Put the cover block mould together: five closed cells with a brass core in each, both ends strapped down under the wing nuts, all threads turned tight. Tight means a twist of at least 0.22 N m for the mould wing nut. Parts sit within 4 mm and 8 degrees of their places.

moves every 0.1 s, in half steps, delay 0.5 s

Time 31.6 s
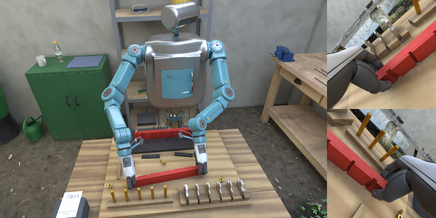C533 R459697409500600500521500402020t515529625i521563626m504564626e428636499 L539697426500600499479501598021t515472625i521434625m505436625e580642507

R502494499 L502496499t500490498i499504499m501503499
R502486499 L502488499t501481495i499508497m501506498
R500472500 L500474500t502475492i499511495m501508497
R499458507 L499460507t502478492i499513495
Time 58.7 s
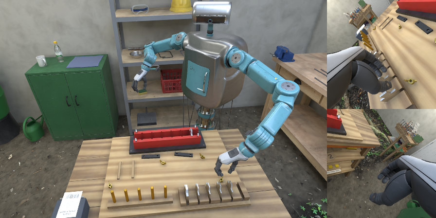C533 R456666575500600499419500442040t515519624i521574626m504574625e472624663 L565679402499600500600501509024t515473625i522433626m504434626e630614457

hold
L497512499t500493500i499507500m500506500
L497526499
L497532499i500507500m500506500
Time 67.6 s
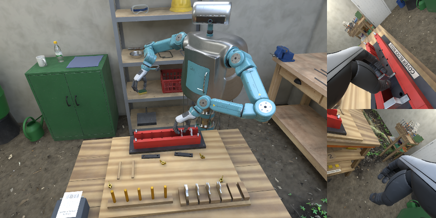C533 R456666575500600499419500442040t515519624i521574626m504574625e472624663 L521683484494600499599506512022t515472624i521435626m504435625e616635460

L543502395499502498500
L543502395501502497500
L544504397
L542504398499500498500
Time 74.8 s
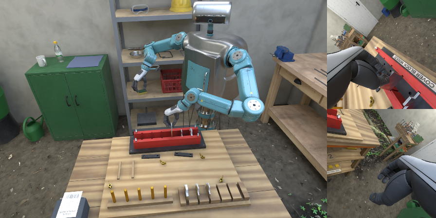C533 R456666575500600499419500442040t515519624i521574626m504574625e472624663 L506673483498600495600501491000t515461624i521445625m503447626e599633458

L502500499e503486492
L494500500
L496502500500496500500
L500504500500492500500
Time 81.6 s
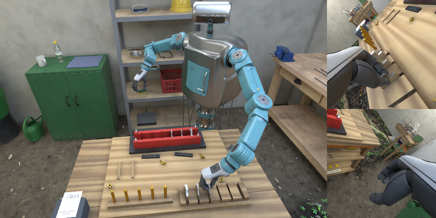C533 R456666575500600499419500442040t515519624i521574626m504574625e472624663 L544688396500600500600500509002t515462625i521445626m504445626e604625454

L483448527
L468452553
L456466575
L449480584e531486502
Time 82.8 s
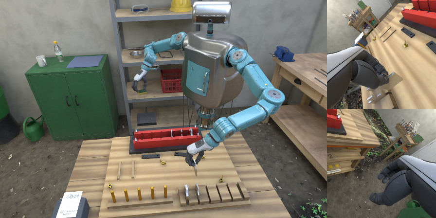C533 R456666575500600499419500442040t515519624i521574626m504574625e472624663 L528674422500600499600500510000t515460624i521446626m504445625e616619454

L445490590
L445490590
L445494590e440520506
L444498589
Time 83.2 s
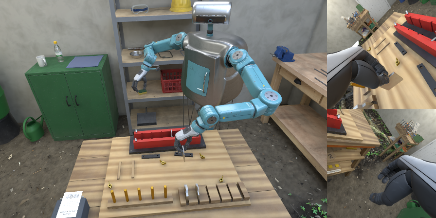C533 R456666575500600499419500442040t515519624i521574626m504574625e472624663 L518672439500600500600500509000t515460624i521446626m504445625e613621454

L448500583
L454502576
L466504558t501485495
L477502538
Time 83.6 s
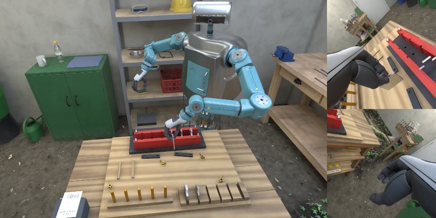C533 R456666575500600499419500442040t515519624i521574626m504574625e472624663 L505670461500600500600500510000t515460624i521446626m504445625e599627455

L490500517
hold
L500500500
L500500500500502500500
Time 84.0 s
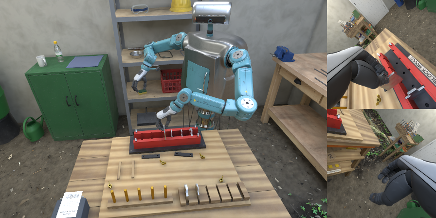C533 R456666575500600499419500442040t515519624i521574626m504574625e472624663 L496670476500600500600500510000t515460624i521446626m504445625e589631457

hold
hold
L502502499500498504500
L503506501501496508500
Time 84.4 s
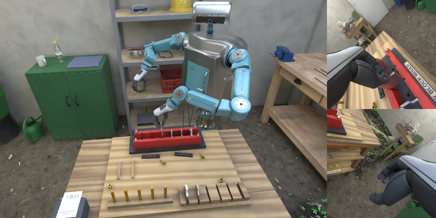C533 R456666575500600499419500442040t515519624i521574626m504574625e472624663 L493670482500600500600500510000t514460625i521446626m504445625e585632459

L503508503501496508500
L503506501499496507500
L498504501500494504500
L497506499501492502500
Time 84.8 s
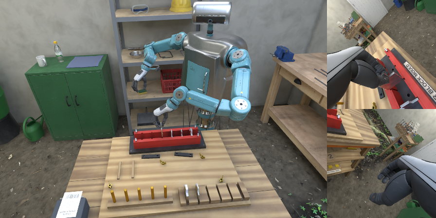C533 R456666575500600499419500442040t515519624i521574626m504574625e472624663 L493671482500600500600500509000t514460625i521446626m504445625e585633459

L502504499500502500500
L506502500500514500500
L502500499500514500500
L496500500500504500500
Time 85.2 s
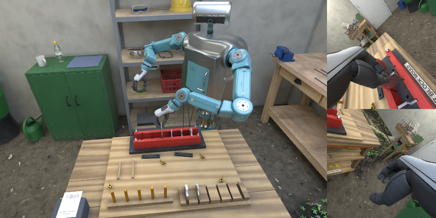C533 R456666575500600499419500442040t515519624i521574626m504574625e472624663 L493672482494600500599506512000t514460625i521446626m504445625e588634459

L496498502500492500500
L503500501500482500500
L503500501500486500500
L496500500500496500500
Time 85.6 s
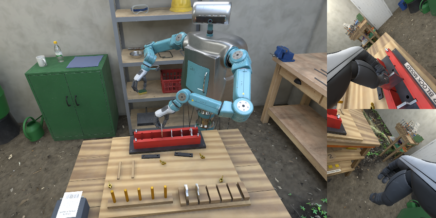C533 R456666575500600499419500442040t515519624i521574626m504574625e472624663 L493673482494600500599506509000t514460625i521446626m504445625e589634459

L500500500500510500500
L506500500500518500500
L502500499498514501500
L495502498
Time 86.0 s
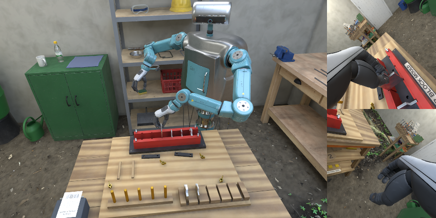C533 R456666575500600499419500442040t515519624i521574626m504574625e472624663 L493673482494600500599506515000t514460625i521446626m504445625e588635460

L494504502500496500500
L501504502500490500500
hold
L502500499
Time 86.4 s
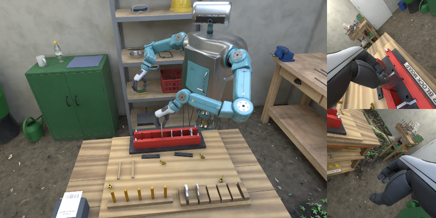C533 R456666575500600499419500442040t515519624i521574626m504574625e472624663 L493673482494600500599506508000t514460625i521446626m504445625e589634459

hold
hold
L502516499
L502532499
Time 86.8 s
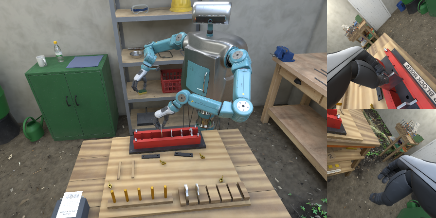C533 R456666575500600499419500442040t515519624i521574626m504574625e472624663 L493674482494600500599506510000t514460625i521446626m504445625e588635460

L500542500e504510505
L498542501
L500536500
L501526502
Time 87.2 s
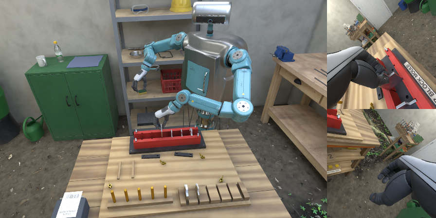C533 R456666575500600499419500442040t515519624i521574626m504574625e472624663 L493674482493600500599507511000t514460625i521446626m504445625e589635460

L501514502
hold
hold
L500500500t501489496i500508497m500504498
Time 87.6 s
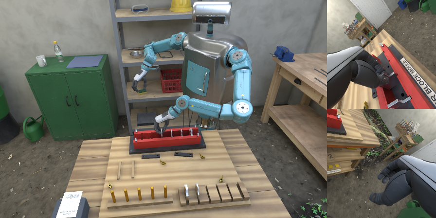C533 R456666575500600499419500442040t515519624i521574626m504574625e472624663 L493684482493600500599507511000t514460625i521446626m504444625e590638461

L500498500t500496499i500503499m500501499
Lt500501500i500499500m500499500
Lt500501500m500499500
Lt500502500i500498500m500498500
Lt500502500i500498500m500497500
Lt500506500i500494500m500495500
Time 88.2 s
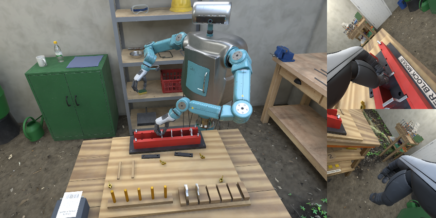C533 R456666575500600499419500442040t515519624i521574626m504574625e472624663 L493686482493600500599507511000t514461625i521446626m504444625e590639462

L500496500t501508500i500492500m500493500
L500478500m500495500
L500454500
L500432500
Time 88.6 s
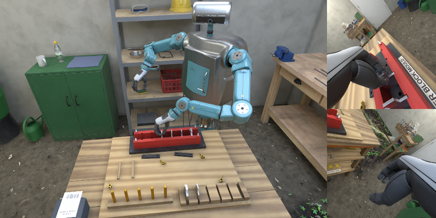C533 R456666575500600499419500442040t515519624i521574626m504574625e472624663 L493685482493600500599507511006t514463625i521443626m504442625e590639462

L500420500
L500430500
L500452500
L500476500
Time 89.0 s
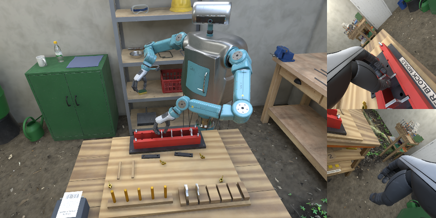C533 R456666575500600499419500442040t515519624i521574626m504574625e472624663 L493682482493600500599507511019t515470625i521436626m504436625e590638461

hold
hold
hold
B503498500
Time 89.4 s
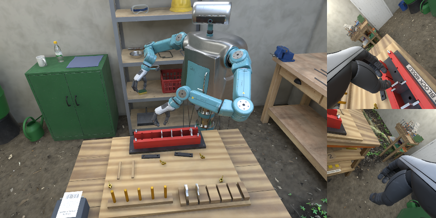C533 R456666575500600499419500442040t515519624i521574626m504574625e472624663 L493667482493600500599507511021t515471625i521435626m504435625e587632458

B514493500
B528485499
B539479498
B545476498
B543477499
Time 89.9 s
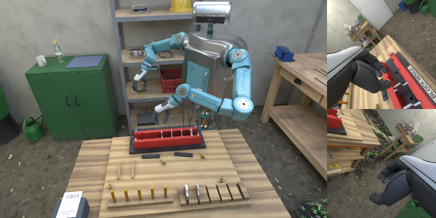C533 R456666575500600499419500442040t515519624i521574626m504574625e472624663 L493666482493600500599507511021t515471625i521435626m504435625e587632458

B535481499
B523488499
L504498500
L506498500
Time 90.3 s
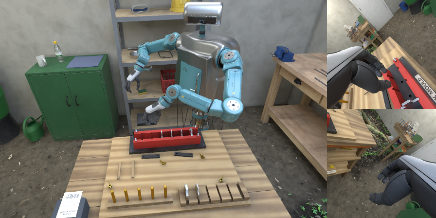C533 R438666573500600499418500442040t515519624i521574626m504574625e455624661 L475666480493600500599507511021t515471625i521435626m504435625e569632456

hold
hold
hold
hold
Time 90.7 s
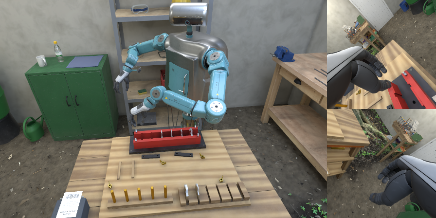C533 R425666572501600499418500442040t515519624i521574626m504574625e443624660 L461666479494600500599506511021t515471625i521435626m504435625e557632454

hold
hold
hold
hold
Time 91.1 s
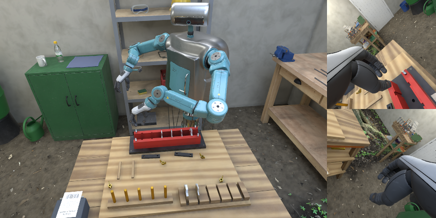C533 R426666572500600499418500442040t515519624i521574626m504574625e444624660 L463666479493600500599507511021t515471625i521435626m504435625e557632454

L503500497t500499500i500501500m500501500
L515502483t500502500i500498500m500498500
L527506467
L545510446
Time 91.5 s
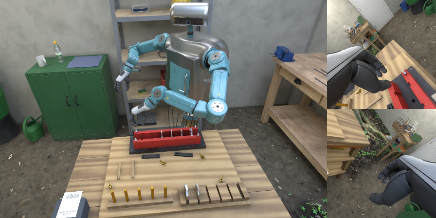C533 R427666572500600499418500442040t515519624i521574626m504574625e443624660 L463666479493600500599507511021t515471625i521435626m504435625e557632454

L559510429501500497500
L569512421
L570512419
L569514417499502498500
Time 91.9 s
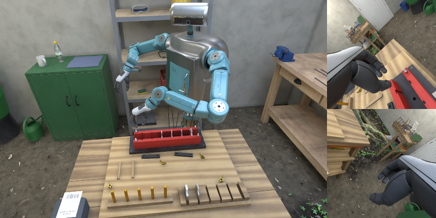C533 R427666572500600499418500442040t515519624i521574626m504574625e443624660 L466666475493600500599507511023t515472625i521434626m504434625e561631453

L567512417
L569514417501500497500
L569514417501500497500
L569514417
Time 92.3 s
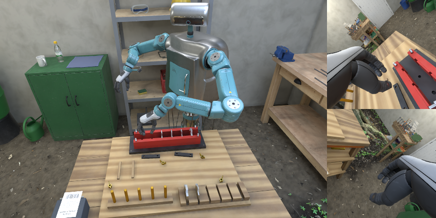C533 R427666572500600499418500442040t515519624i521574626m504574625e443624660 L479669459495600500599505511024t515473625i521433626m504433625e578625450

L569514417498500496500
L569512417
L570514419
L570514419499500498500
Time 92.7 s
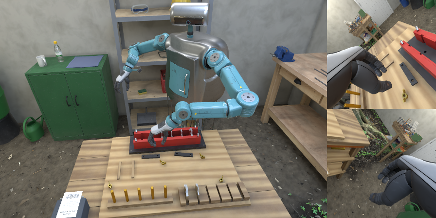C533 R427666572500600499418500442040t515519624i521574626m504574625e443624660 L494672441496600500599504510024t515473625i521433626m504433625e591618451

L569514417
L567512417501502497500
L568512419
L566514425498502496500
